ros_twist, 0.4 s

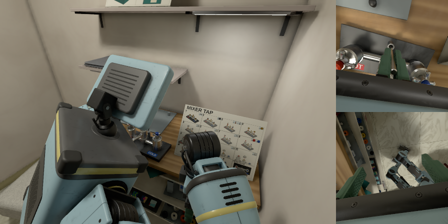R 299 -301 218, 0 0 -100, -77 -63 0, 110. L 404 239 145, 17 11 -98, 52 -85 -1, 7. Base. Camera 80 -499 687, 46 73 -51, 85 -52 1

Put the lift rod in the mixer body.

right_twist: {linear: {x: 0.000, y: 0.000, z: 0.000}, angular: {x: 0.00, y: 0.00, z: 0.00}}
right_gripper: {position: 0.110}
left_twist: {linear: {x: 0.002, y: 0.000, z: -0.020}, angular: {x: -0.02, y: -0.01, z: 0.00}}
left_gripper: {position: 0.000}
cmd_vel: {linear: {x: 0.000, y: 0.000}, angular: {z: 0.000}}
